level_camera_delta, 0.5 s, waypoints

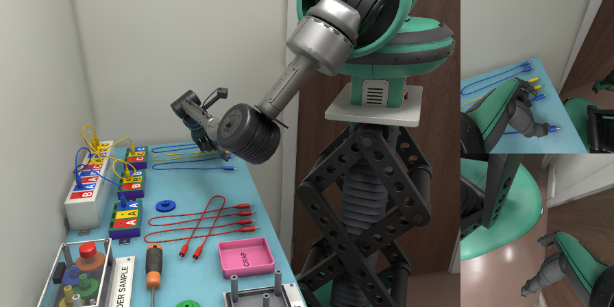R 457 869 1138, 64 73 -24, -63 68 37, 96, tips 15 -12 123, 21 106 124, 4 106 125, -13 107 122, -28 104 102. L -34 488 1052, 48 87 -12, 14 -21 -97, 47, tips 15 -4 123, 15 -89 124, 6 -43 75, -10 -40 66, -21 -39 60. Base. Camera 1319, -1 42 91, 100 3 0

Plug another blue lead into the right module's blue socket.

R500500500t500500500i500500500m500500500r500500500 L502508487500500500500t500501500i500500500m500500500l499500500 B500500500
